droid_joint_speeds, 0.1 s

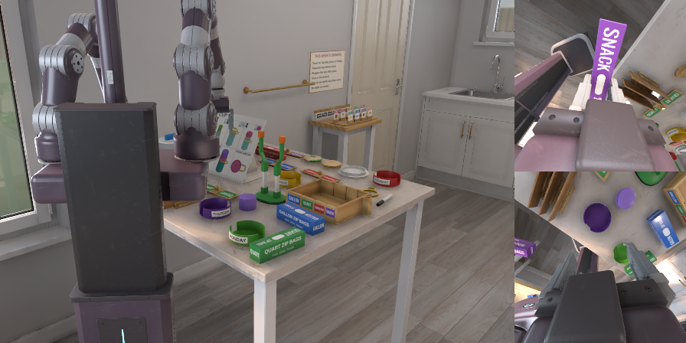R joints 9 0 17 122 0 41 -9, 344 -235 1191, 0 0 -100, 0 -100 0, 94. L joints -16 18 28 114 0 21 76, 365 103 1069, -1 1 -100, 86 -51 -1, 33. Torso joints 874. Base. Camera -1186 -280 1555, 95 -6 -32, -6 -100 0

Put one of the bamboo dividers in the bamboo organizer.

[0.00, 0.00, 0.00, 0.00, 0.00, 0.00, 0.00, 0.00, 0.00, 0.00, 0.00, 0.00, 0.00, 0.00, 0.00, 0.68, 0.000, 0.224, -0.020, -0.16]
